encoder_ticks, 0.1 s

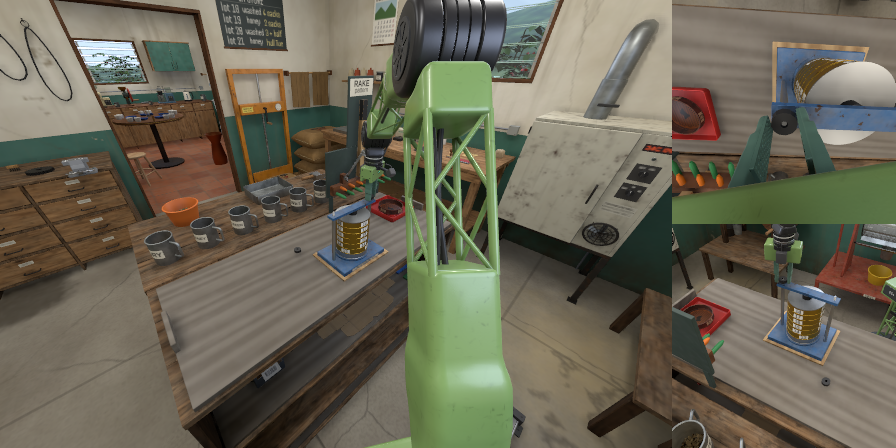R joints 8 29 94 0 57 -56, 838 -102 250, 0 0 -100, -75 67 0, 32. Torso joints 619. Base. Head -10 33. Camera 28 179 681, 83 -15 -54, -18 -98 0
2134,2375,3118,2051,2700,1411,32,619,0,0,2048,1933,2424

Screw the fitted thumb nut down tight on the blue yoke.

2134,2375,3118,2051,2700,1412,0,619,0,0,2048,1933,2424
